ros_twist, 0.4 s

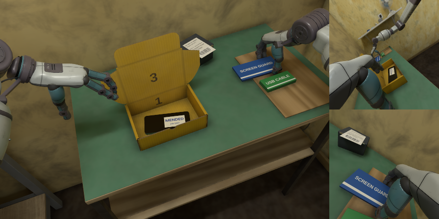R 890 -339 26, 1 1 -100, 100 9 1, 80, tips 21 7 153, 30 108 154, 6 108 154. L 699 312 203, 2 -18 -98, -12 98 -18, 119, tips 22 14 151, 30 -129 154, 6 -130 154. Base. Camera 197 147 710, 64 -5 -77, -20 -97 -10

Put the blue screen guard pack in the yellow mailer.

right_twist: {linear: {x: -0.013, y: 0.139, z: 0.001}, angular: {x: 0.00, y: 0.00, z: 0.00}}
right_gripper: {position: 0.077}
right_thumb: {thumb_x: -0.001, thumb_y: -0.007, thumb_z: 0.000}
right_index: {index_x: 0.000, index_y: 0.002, index_z: 0.000}
right_middle: {middle_x: 0.000, middle_y: 0.000, middle_z: 0.000}
left_twist: {linear: {x: 0.000, y: 0.000, z: 0.000}, angular: {x: 0.00, y: 0.00, z: 0.00}}
left_gripper: {position: 0.119}
left_thumb: {thumb_x: 0.000, thumb_y: 0.000, thumb_z: 0.000}
left_index: {index_x: 0.000, index_y: 0.000, index_z: 0.000}
left_middle: {middle_x: 0.000, middle_y: 0.000, middle_z: 0.000}
cmd_vel: {linear: {x: 0.000, y: 0.000}, angular: {z: 0.000}}
